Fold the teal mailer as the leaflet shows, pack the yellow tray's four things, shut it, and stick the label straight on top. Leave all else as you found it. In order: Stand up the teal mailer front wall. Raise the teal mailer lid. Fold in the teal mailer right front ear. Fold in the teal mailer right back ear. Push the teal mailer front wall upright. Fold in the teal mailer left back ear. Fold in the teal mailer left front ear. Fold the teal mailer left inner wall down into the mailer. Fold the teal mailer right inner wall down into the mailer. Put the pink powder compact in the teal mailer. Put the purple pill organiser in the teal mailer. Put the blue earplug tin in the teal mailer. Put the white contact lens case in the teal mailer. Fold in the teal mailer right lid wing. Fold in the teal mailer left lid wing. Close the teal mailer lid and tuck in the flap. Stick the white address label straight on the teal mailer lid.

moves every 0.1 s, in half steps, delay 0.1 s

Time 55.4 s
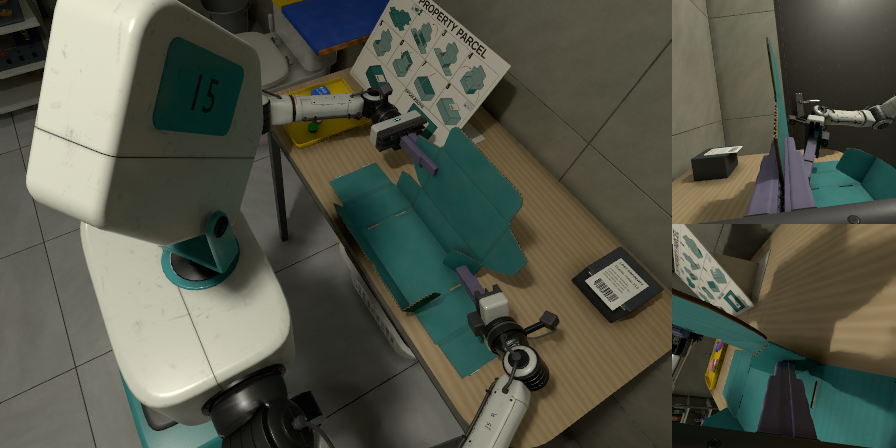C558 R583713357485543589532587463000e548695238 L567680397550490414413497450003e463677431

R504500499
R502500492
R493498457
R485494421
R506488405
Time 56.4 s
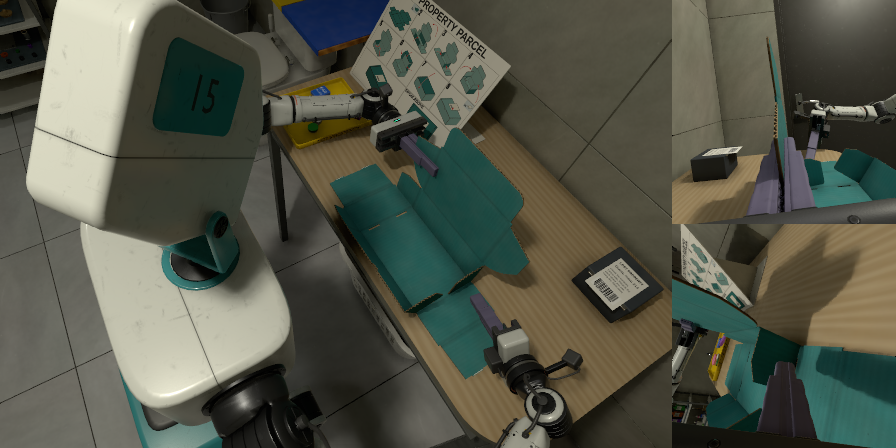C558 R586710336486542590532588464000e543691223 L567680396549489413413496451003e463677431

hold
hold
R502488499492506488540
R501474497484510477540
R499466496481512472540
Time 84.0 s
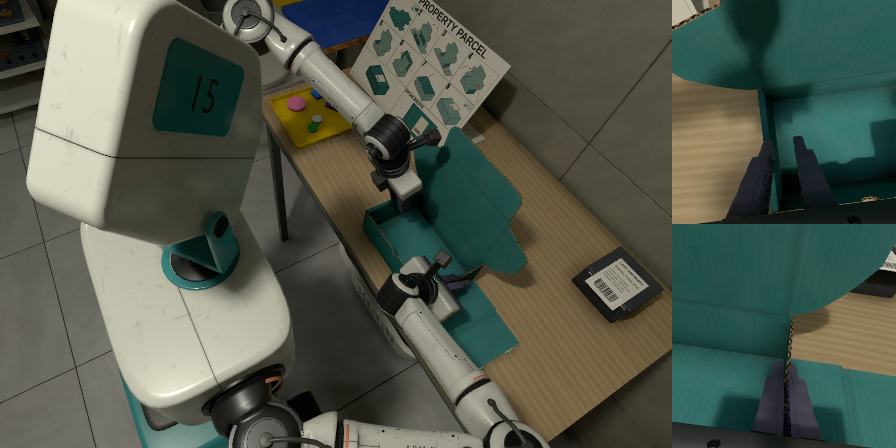C558 R584717348569561538549500413003e566654256 L549701389527595515549500413024e472612418

L500524500
L498526501
R501500502502498499500 L497528502
L497530502
hold
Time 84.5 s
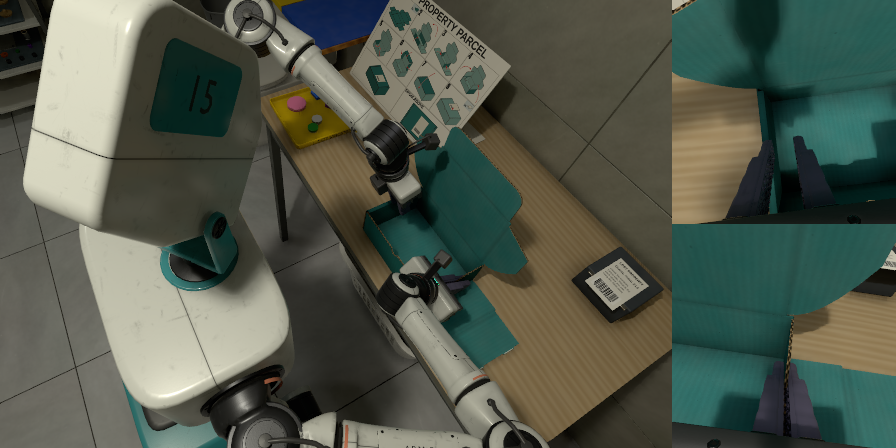C558 R584717348569562538548500412003e566654257 L549702388528595516549501413025e473613418

hold
L497522502
L497496502
L494470506
L491466518
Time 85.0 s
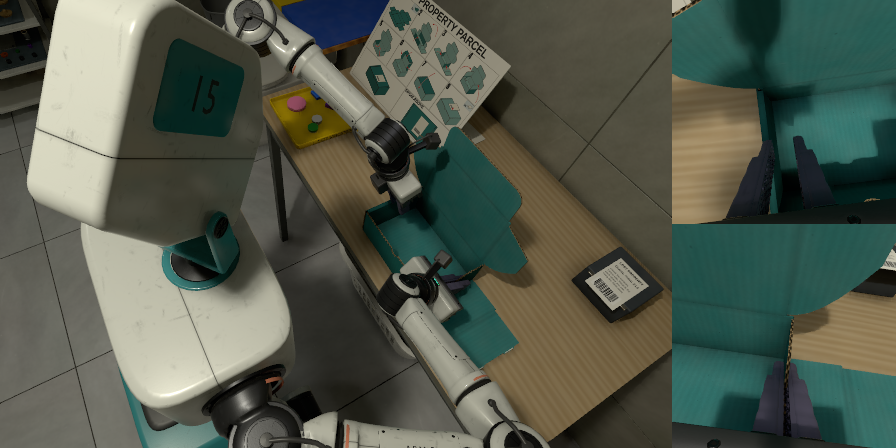C558 R585717349569562538549500413003e566654256 L549701389526595516549501413024e473613418

L486482529
L488500522
L496510508
L500530500
L500550500
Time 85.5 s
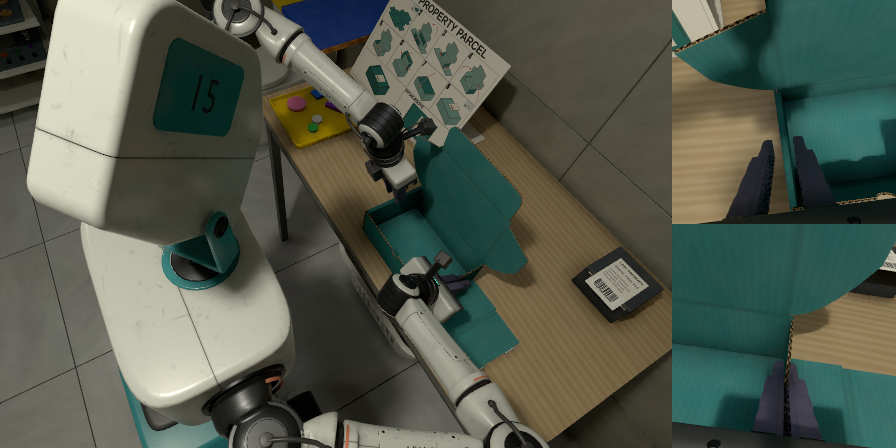C558 R585717348569561539549500413003e566654256 L547699393527595515549500413024e468612422

L500554500e516514499
L500546500
L500528500
hold
hold
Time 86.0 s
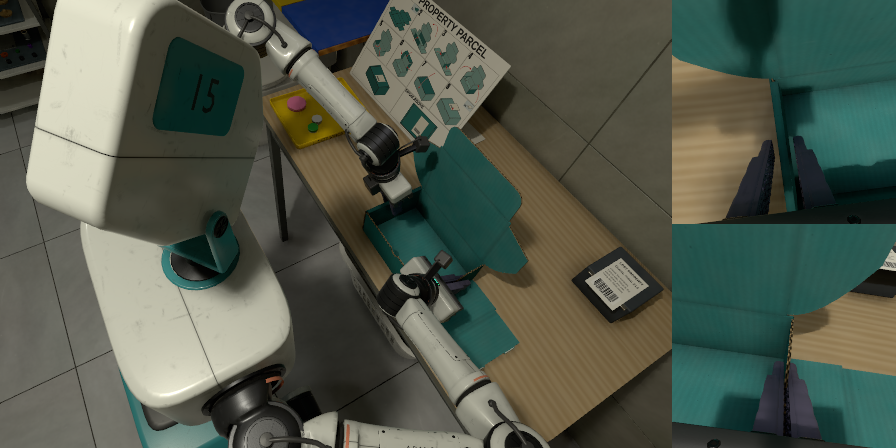C558 R585717348569562539549500413003e566654256 L547710393527595515549500413024e471616422

hold
R500500500500500500523 L500500500500500500483
hold
hold
hold
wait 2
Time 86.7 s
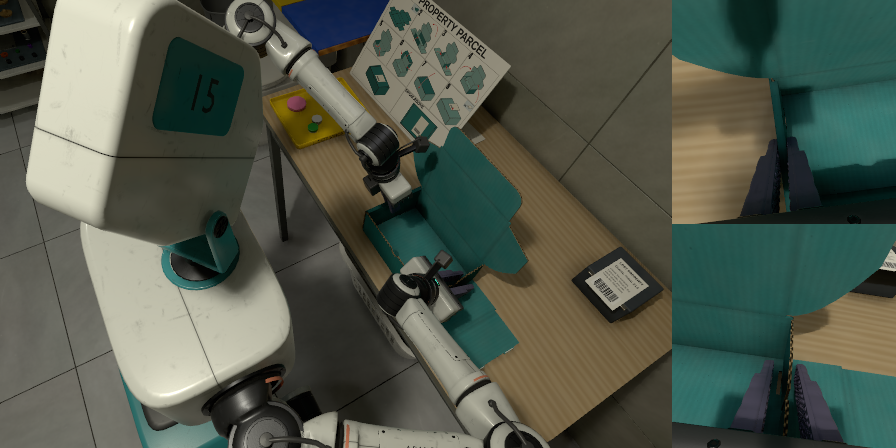C558 R585717348569562539549500413026e566654256 L547710393527595515549500413009e471616422

R494480494498498501500 L500500500500500500497
R484440487498496504500e497460478 Le500502500
R484414480498494508500e494442456
R492414474500490514500e485446435
R502434467505488521500e476464415
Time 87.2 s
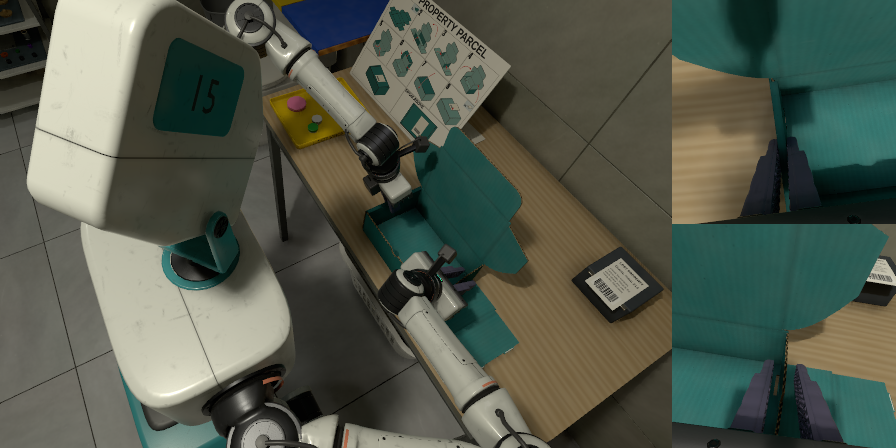C558 R582706346566564540552501414026e565647251 L547710393527595515549500413009e471616422

R511464459512490525500e467490394
R516488453517492529500e458506391
R518496454520492530500
R518498454519494528500
R519498453519494528500
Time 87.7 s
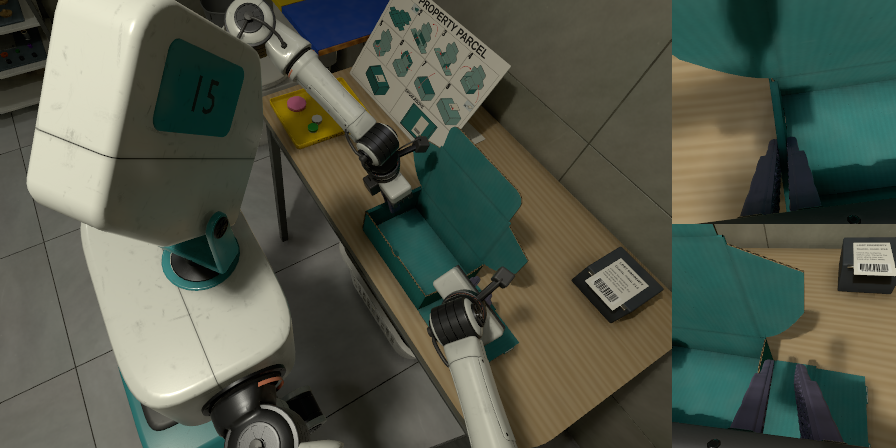C558 R585696334544572553556524421026e556644223 L547710393527595515549500413009e471616422

R519502453520494530500
R516508453520494530500
R516514453519492528500
R519520453519492528500
R518526454519494528500
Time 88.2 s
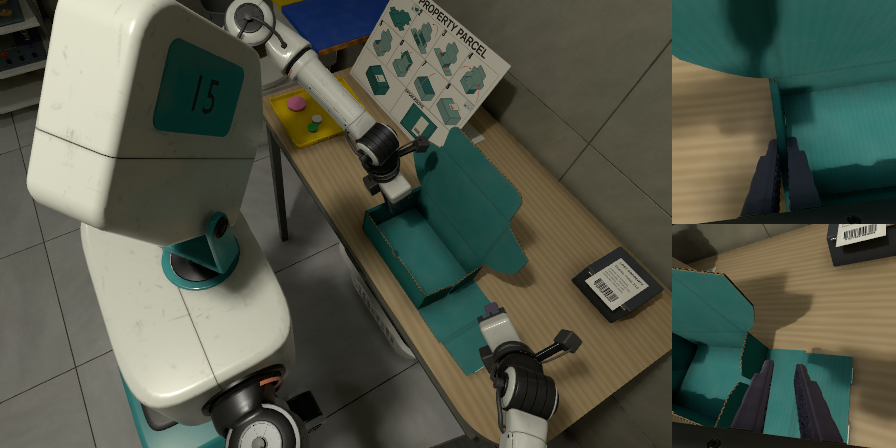C558 R590698321521570569550553431026e544649207 L547710393527595515549500413009e471616422

R516532453519494528500
R516536453519492528500
R516536453520492530500
R518534454522492529500
R518532454521494527500
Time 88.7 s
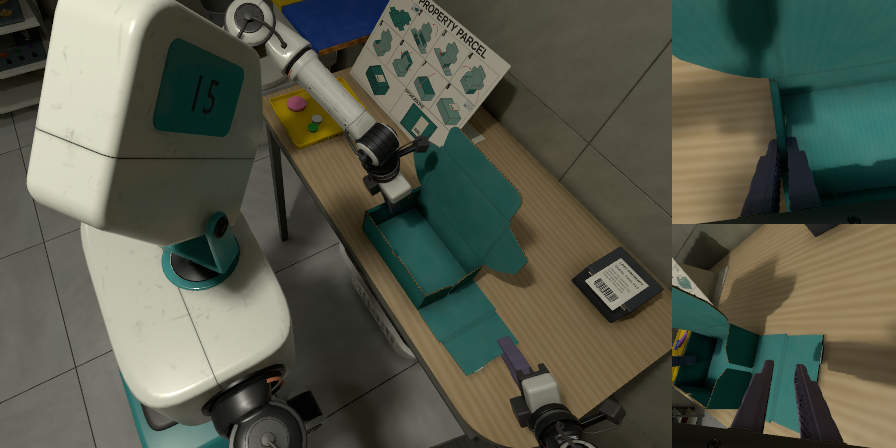C558 R595707308498558581535577446026e541653204 L547710393527595515549500413009e471616422

R514524464514496522500
R506510484
hold
hold
R500502500500500500500
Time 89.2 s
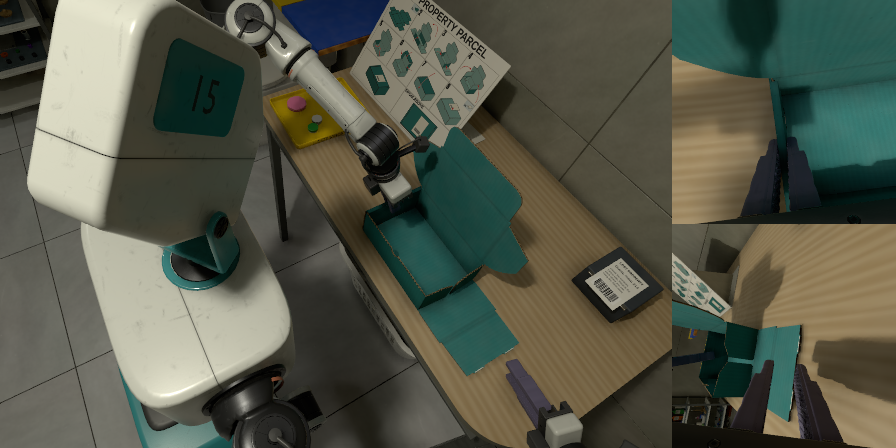C558 R598711301487548587524587456026e544656208 L547710393527595515549500413009e471616422

hold
R500500500
R500500500500500500474 L498500501496500498500
L498500504492500496500
R498500501 L496500505488500493500
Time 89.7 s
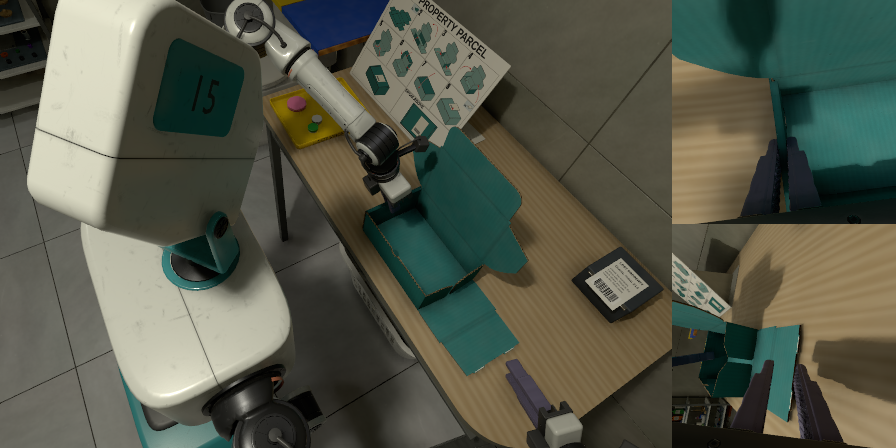C558 R598712300487547587524587456026e544656208 L547710393527595514549499413009e470617423

L497500507487500492500
R499500503 L497500507487500492500
R497500507 L499500506488500493500
R489500519 L499500503492500496500
R480500535 L498498501496500498500
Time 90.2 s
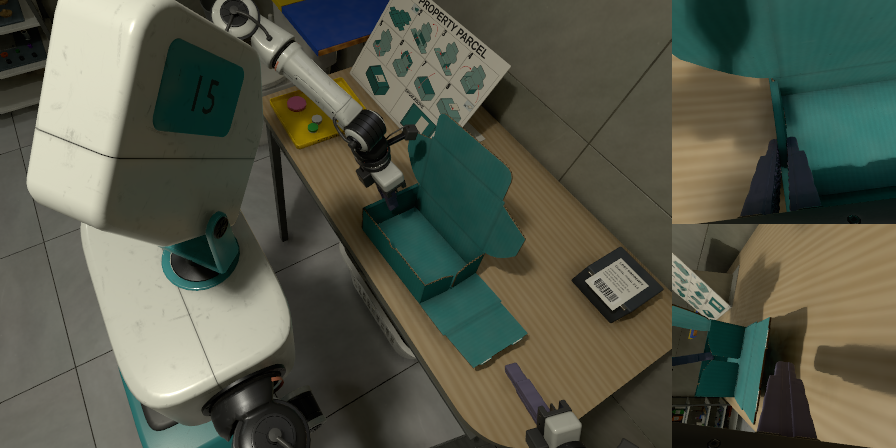C558 R598712301487547587524587456000e544656208 L546710395533594503548486414009e463620429

R474498544
R474498547
R477492542
R482484534e504488502
R484478530 L502500499503500501500
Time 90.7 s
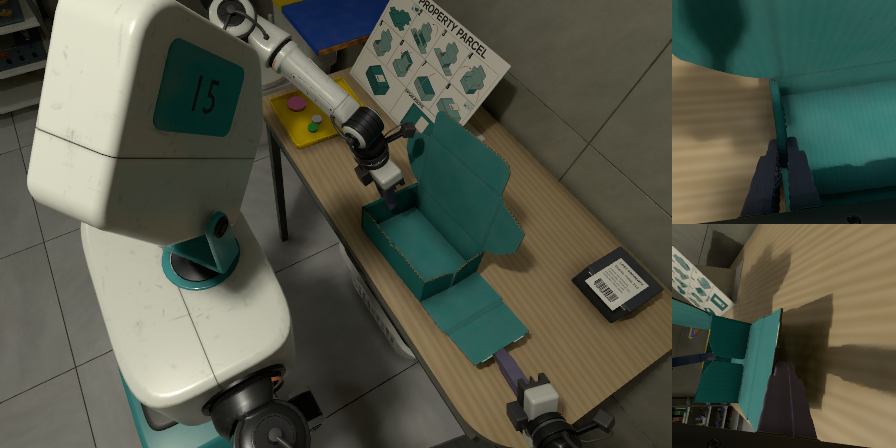C558 R592711312487548587524587456000e545657208 L545710395534594502548484414009e462621430

R486474529 L502500496507500503500
R485474527 L503500493511500505500
R483476528 L504500492511500505500
R481478532 L505500489511500505500
R482480531 L507500488511500505500
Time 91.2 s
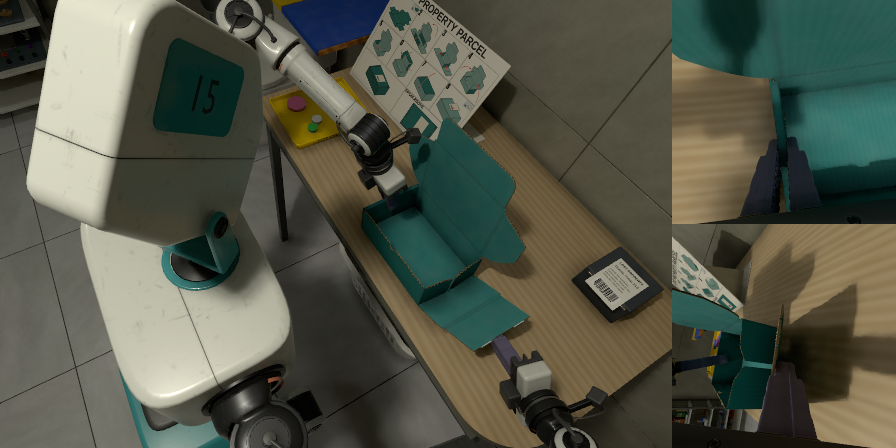C558 R587704320487548587524586456000e546654209 L546710394529595510549494413009e468617425

R487486523 L506500491508500504500
R493492512
R496498505
hold
hold
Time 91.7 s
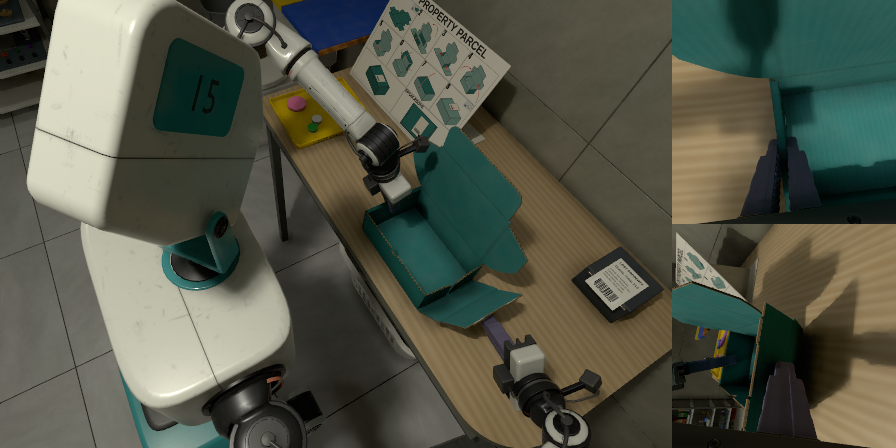C558 R585701325487548587524587456000e546653210 L547710393527595515549500413009e471617422

hold
R500500500500500500540
R500500500500500500540
R500500500500500500540
R500500500500500500540
R498500501500500500540
R498500501500500500540
R500498500500500500534
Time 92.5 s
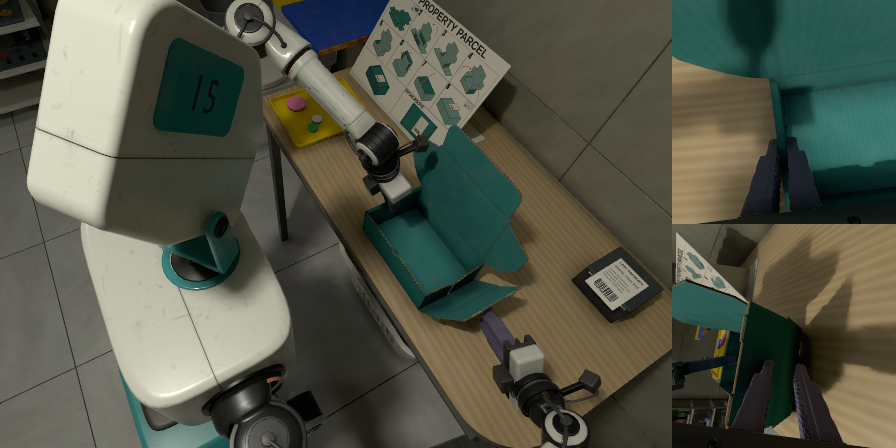C558 R585701325487548587524587456046e546653209 L547710393527595514549499413009e471617422

hold
hold
hold
R495500511
R486504526499500498500
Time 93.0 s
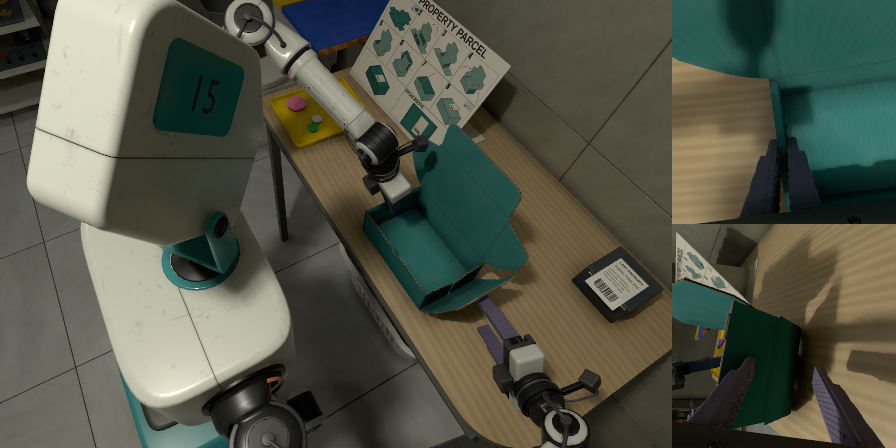C558 R585701325487548587524587456069e546653209 L547710393527595514549499413009e471617423

R478506536496500498500
R478506539496500498500
R478506539496498498500
R480502538493500497500
R478500539493500497500
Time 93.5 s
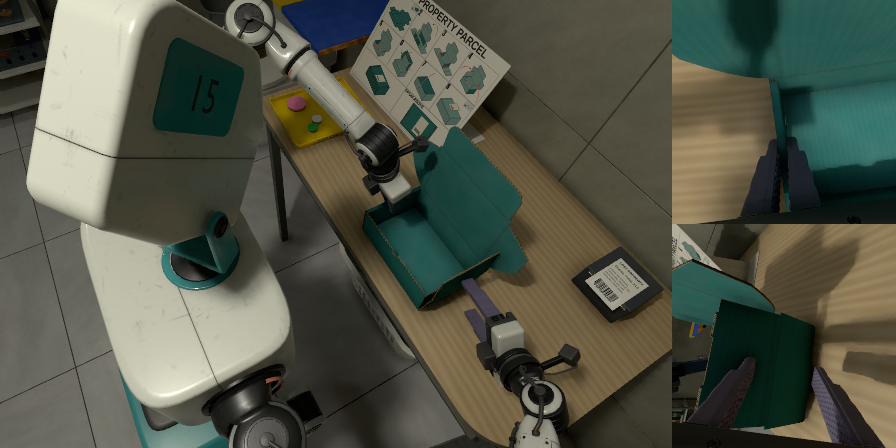C558 R579702335487551585526585454070e549653213 L547710393527595515549500413009e471617422

R478500539495500496500
R480502538492500496500
R478504539489500495500
R481504532491500494500
R491504516
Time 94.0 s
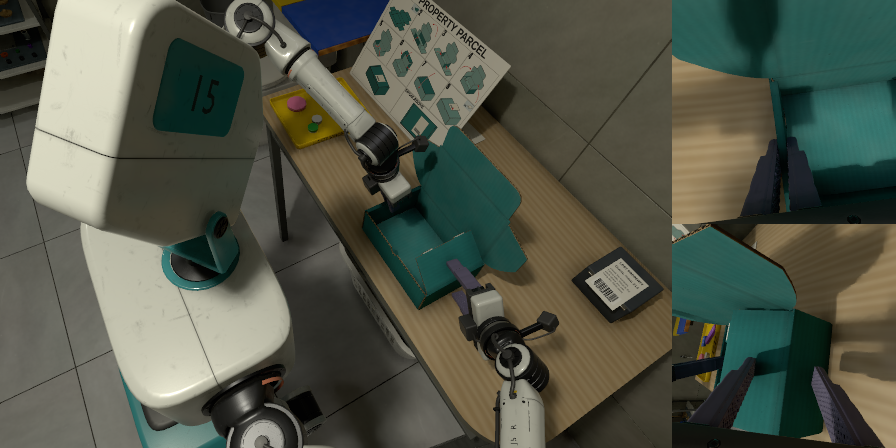C558 R573703345491558581530579447070e555648221 L546710394527595515549500413009e471617422

hold
R500502500
hold
hold
R496514505484498494500e512470525
R494526509471498486500e521444549
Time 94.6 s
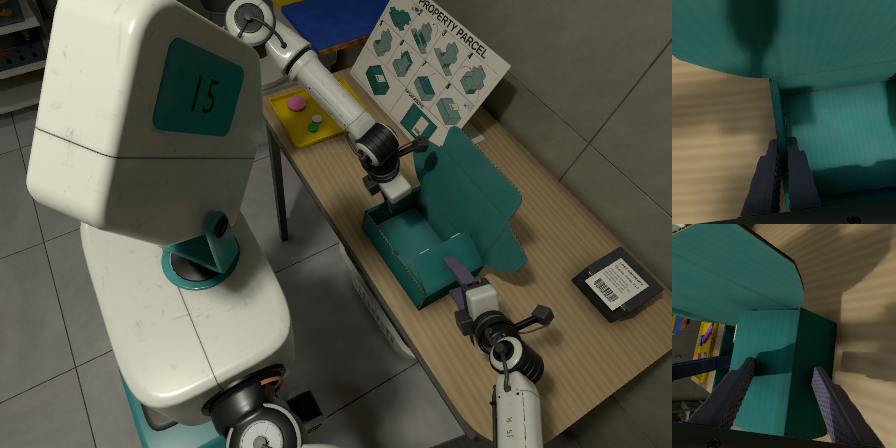C558 R573704346491562578532576443070e556646224 L546710393527595515549500413009e471617422

R495532511466500482500e521440556
R497534507465500480500
R498534501465500480500
R502530499469500482500
R503516498481500489500
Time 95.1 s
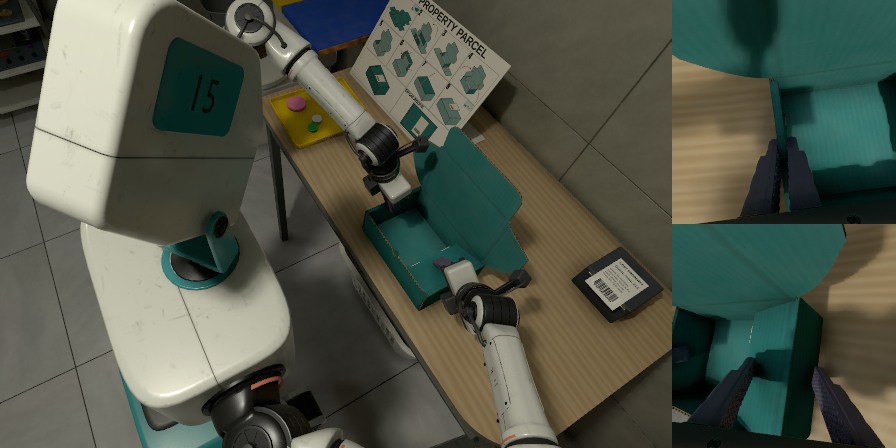C558 R572711348503582558542551425070e560634236 L547710393527595515549500413009e471617422

hold
hold
R504504495487500494475
R507508488475500488500
R506510491472500483500
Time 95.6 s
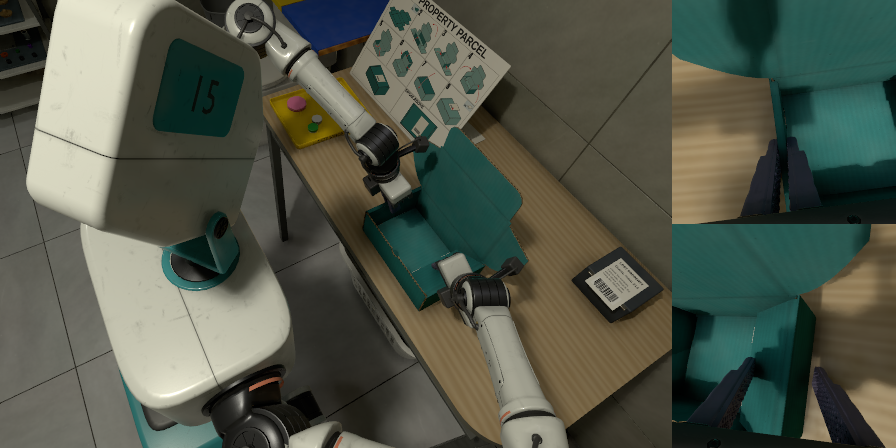C558 R572713347508588548545539420070e561629243 L547710393527595515549500413009e471617422

R504514495472502483500
R504514495470502484500
R506512491471500486500e500490558
R507512488474500486500e501496548
R507512488477500487500
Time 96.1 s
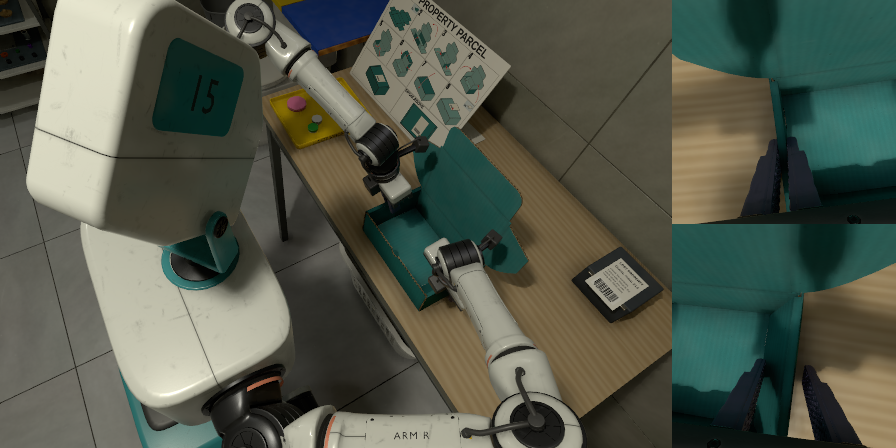C558 R574716344522595523548510413045e561622259 L547710393527595515549500413009e471617422

R503508493
R501504497496500498500
hold
hold
R502502499500500500462
hold
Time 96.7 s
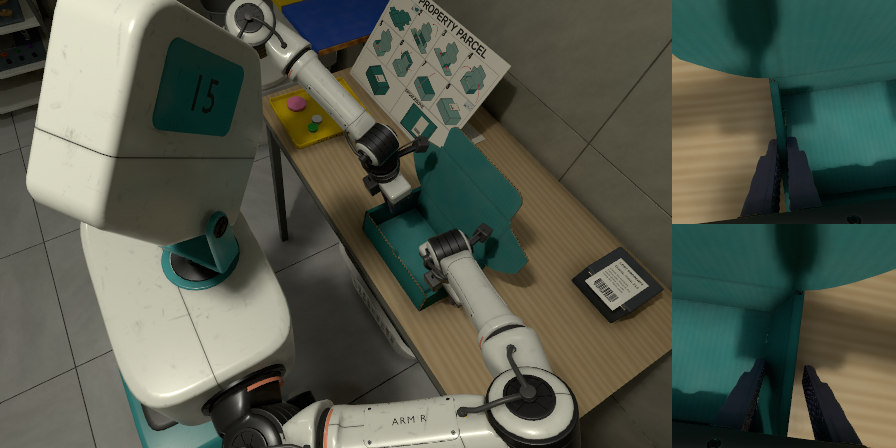C558 R574717343527595515548500413046e560621265 L547710393527595515549500413009e471617422

hold
R502502496497500499500
hold
hold
R501506497
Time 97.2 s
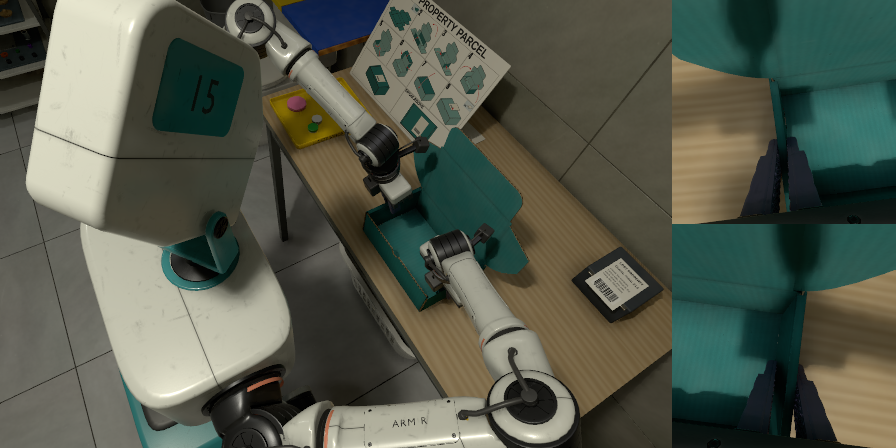C558 R574717343526595516549502413017e560621265 L547710393527595515549500413009e471617422

R499512498
R500518500
R500524500
R500528500498500501496
hold
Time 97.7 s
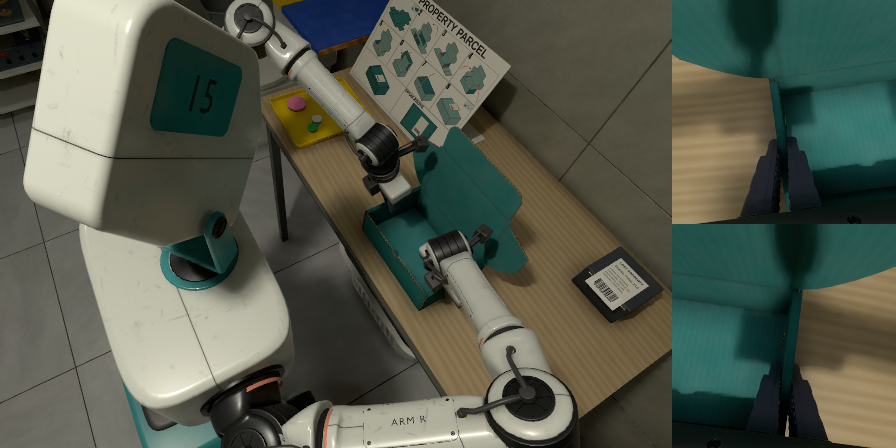C558 R575718343527595515549500413010e560621265 L546710393527595515549500413009e471617422

hold
R497516499
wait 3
R497514499501500502515 L502500499500500500515
hold
hold
